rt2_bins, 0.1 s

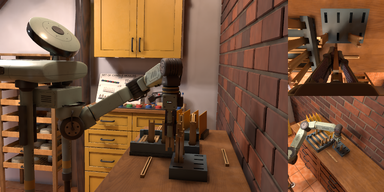R 718 -79 137, 1 0 -100, 16 -99 0, 9. Base. Camera 1000 -1175 411, -33 93 -12, 94 34 2

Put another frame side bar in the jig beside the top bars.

0 108 135 130 128 128 128 255 128 128 128
